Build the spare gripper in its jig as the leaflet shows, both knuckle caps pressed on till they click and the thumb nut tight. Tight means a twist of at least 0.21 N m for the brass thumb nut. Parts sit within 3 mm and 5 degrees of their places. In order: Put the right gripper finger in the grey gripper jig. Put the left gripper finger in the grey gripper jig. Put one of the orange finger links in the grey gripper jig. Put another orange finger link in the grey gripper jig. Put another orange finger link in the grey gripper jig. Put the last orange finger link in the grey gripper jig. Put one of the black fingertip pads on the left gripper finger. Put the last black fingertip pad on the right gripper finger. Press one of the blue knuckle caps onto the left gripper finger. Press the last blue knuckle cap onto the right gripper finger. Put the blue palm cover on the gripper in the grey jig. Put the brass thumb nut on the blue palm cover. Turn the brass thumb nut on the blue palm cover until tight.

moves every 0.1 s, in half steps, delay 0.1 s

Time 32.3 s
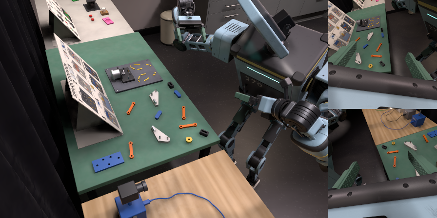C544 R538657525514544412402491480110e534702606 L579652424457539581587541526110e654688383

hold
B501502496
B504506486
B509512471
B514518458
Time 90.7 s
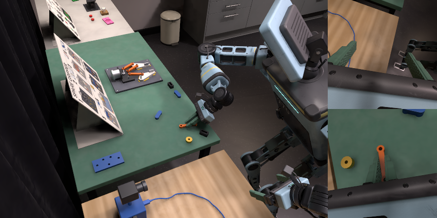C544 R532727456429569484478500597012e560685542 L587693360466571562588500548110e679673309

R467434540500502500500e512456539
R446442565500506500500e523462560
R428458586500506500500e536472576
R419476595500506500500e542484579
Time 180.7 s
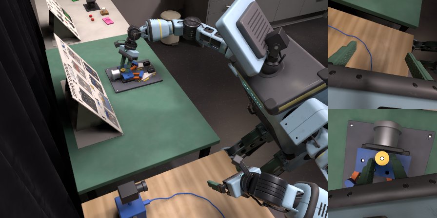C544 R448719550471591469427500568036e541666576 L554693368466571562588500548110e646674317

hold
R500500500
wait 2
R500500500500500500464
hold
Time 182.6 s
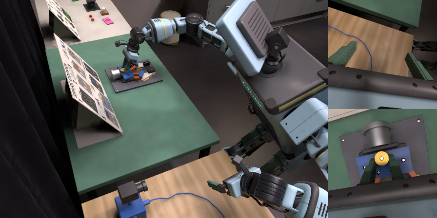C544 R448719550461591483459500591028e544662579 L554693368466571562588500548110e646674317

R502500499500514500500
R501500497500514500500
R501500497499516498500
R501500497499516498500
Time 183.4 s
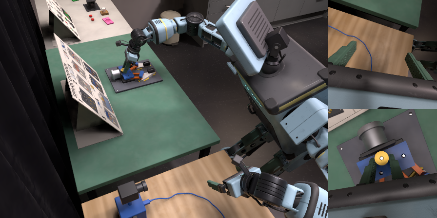C544 R448719550458590491478500598029e545661579 L554693369466571562588500548110e646674317

R501500497500514500500
R501500497500520500500
R501500497499524498500
R501500497499516498500
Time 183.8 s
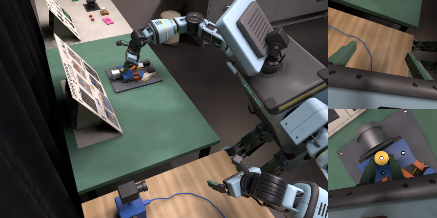C544 R448719550458590496491500600029e544660579 L554693369466571562588500548110e646674317

R499500498500506500500
hold
hold
R499500498500500500515
R499500498500500500507
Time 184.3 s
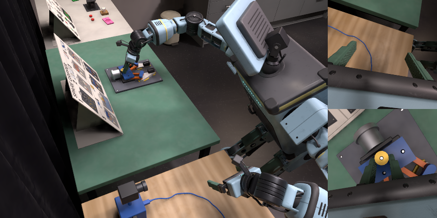C544 R448719550458591498496500600028e544660578 L554693369466571562588500548110e646674317

hold
hold
R501500502500486500500
R501500502500458500500
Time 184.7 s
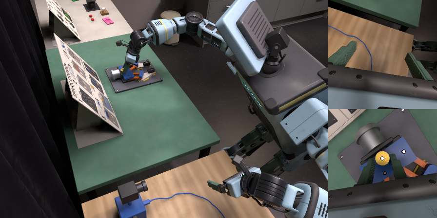C544 R448718549458591498496500600035e544660578 L554693368466571562588500548110e646674317

R500500504498438501500
R500500504498430501500
R499500503501428502500
R497500499501430502500
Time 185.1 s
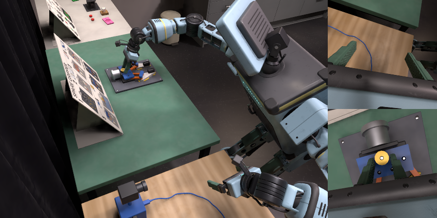C544 R448719550462591481457501590035e544663579 L554693369466571562588500548110e646673317

R500500500498448501500e481506481
R500500500498474501500
R500498500501492502500
hold
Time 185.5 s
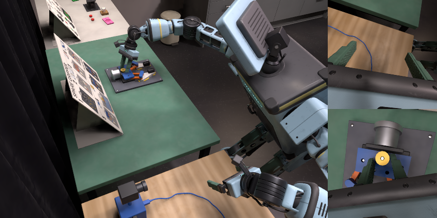C544 R448718550471590468427501568035e541665576 L554693368466571562588500548110e646673317

hold
R499502503500500500464
hold
R500500500
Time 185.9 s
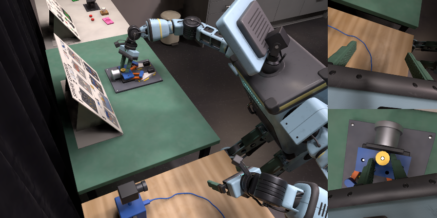C544 R448719550471590468426500568032e541665576 L554693368466571562588500548110e646673317

hold
hold
hold
R501500497500512500500
R501500497499526498500
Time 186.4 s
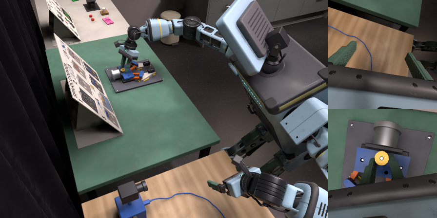C544 R448719550471590469427500569028e541665576 L554693368466571562588500548110e646673317

R502500499499532498500
R504500498500536500500
R501500497500536500500
R501500497499536498500
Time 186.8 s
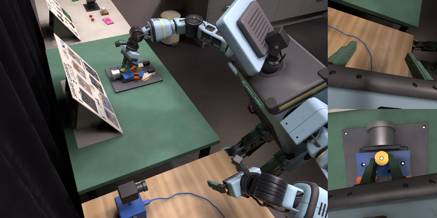C544 R448719550463590477446499584027e544664579 L554693369466571562588500548110e646673317

R501500497499540498500
R501500497499538498500
R501500497499530498500
R500500500500492500500
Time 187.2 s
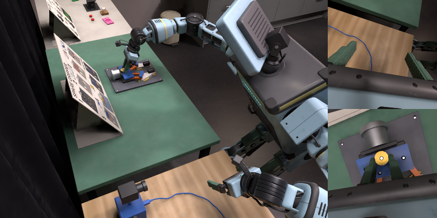C544 R448719550459590487469499595027e545662579 L554693368466571562588500548110e646673317

hold
hold
hold
hold
R500500500500506500500
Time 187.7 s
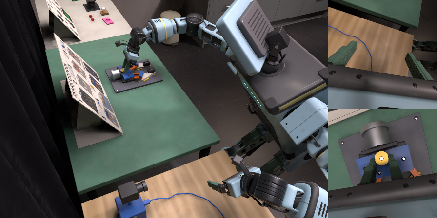C544 R448719550460590485464500593027e545662579 L554693368466571562588500548110e646673317

R500500500500514500500
R500500500500518500500
R500500500500516500500
R500500500500512500500
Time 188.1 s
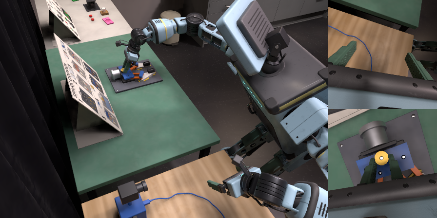C544 R448719550459590489472499596027e545662580 L554693368466571562588500548110e646673317

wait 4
R499500498
R496500497
hold
hold
hold
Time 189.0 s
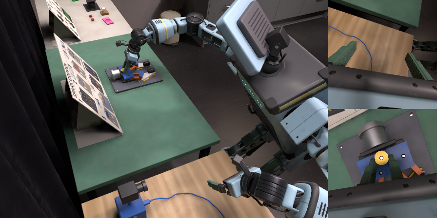C544 R448719550459590490474499597027e545662579 L554693369466571562588500548110e646673317

R500500500500500500500
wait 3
R499500498500500500515
R499500498500500500509
hold
hold
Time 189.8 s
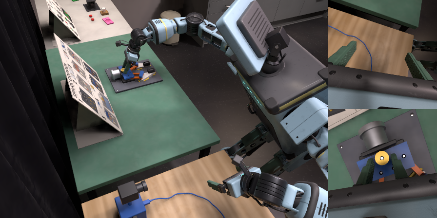C544 R448718550459590490474499597036e545662579 L554693368466571562588500548110e646673317

R500492500
R498470501500502500500
R501452511499508503500
R513446536498518508500
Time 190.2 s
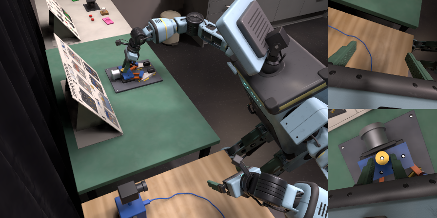C544 R448716550458590490475499597036e545661579 L554693369466571562588500548110e646673317

R522444563496530514500
R527440581498538517500
R531438588499540519500
R533440591501542520500
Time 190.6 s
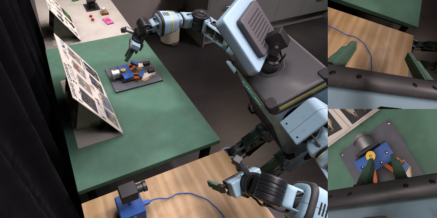C544 R452703562449586498495500600036e554659587 L554693369466571562588500548110e646673317

R533446596502546521500
R536452601504546520500
R535460595505542518500
R528468574506534515500
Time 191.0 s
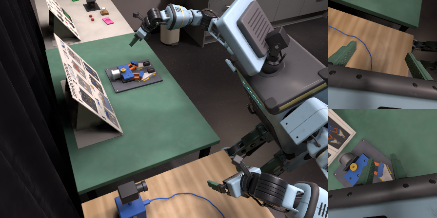C544 R459691583438576518528500596036e566663596 L554693368466571562588500548110e646673317

R516480546505522509500
R507492521504510503500
hold
hold
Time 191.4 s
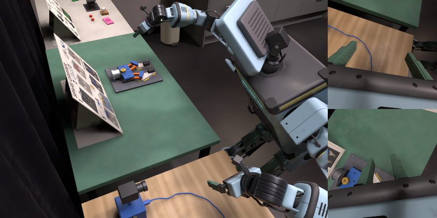C544 R463686594437571531545501589036e571665599 L554693368466571562588500548110e646673317

R500500500500500500500
hold
hold
hold
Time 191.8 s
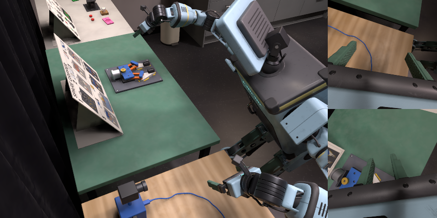C544 R463686594437571531545500589036e571665599 L554693368466571562588500548110e646673317

hold
hold
hold
hold
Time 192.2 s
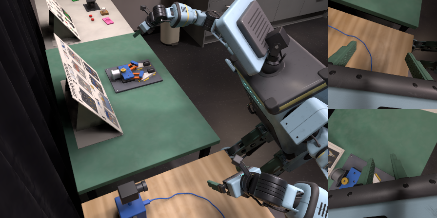C544 R463686594437571531545500589036e571665599 L554693368466571562588500548110e646673317

done
